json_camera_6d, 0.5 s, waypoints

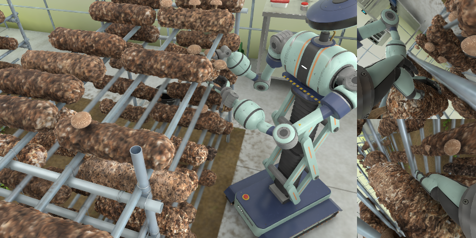R 60 -327 1695, -87 10 -48, -36 53 77, 0, tips 56 103 75, 23 109 123, 0 99 125, -13 94 121. L 184 -204 1622, -72 -50 49, -66 26 -71, 50, tips 15 -15 124, 21 -80 125, 4 -80 125, -12 -80 122. Camera 2036, -6 -74 -67
{"right": {"position": [0.060, -0.327, 1.695], "rotation": [-0.333, -0.843, 0.423, -0.359, 0.528, 0.769], "gripper": 0.000, "thumb": [0.056, 0.103, 0.075], "index": [0.023, 0.109, 0.123], "middle": [0.000, 0.099, 0.125], "ring": [-0.013, 0.094, 0.121]}, "left": {"position": [0.184, -0.204, 1.622], "rotation": [-0.225, 0.829, 0.511, -0.658, 0.258, -0.708], "gripper": 0.050, "thumb": [0.015, -0.015, 0.124], "index": [0.021, -0.080, 0.125], "middle": [0.004, -0.080, 0.125], "ring": [-0.012, -0.080, 0.122]}}

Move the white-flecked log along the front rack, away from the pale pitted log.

{"right": {"position": [0.067, -0.325, 1.695], "rotation": [-0.332, -0.837, 0.435, -0.362, 0.539, 0.761], "gripper": 0.000, "thumb": [0.056, 0.103, 0.075], "index": [0.023, 0.099, 0.127], "middle": [0.009, 0.095, 0.128], "ring": [-0.012, 0.094, 0.122]}, "left": {"position": [0.191, -0.204, 1.622], "rotation": [-0.229, 0.829, 0.510, -0.657, 0.255, -0.709], "gripper": 0.051, "thumb": [0.010, -0.014, 0.124], "index": [0.021, -0.080, 0.125], "middle": [0.004, -0.080, 0.125], "ring": [-0.013, -0.079, 0.121]}}
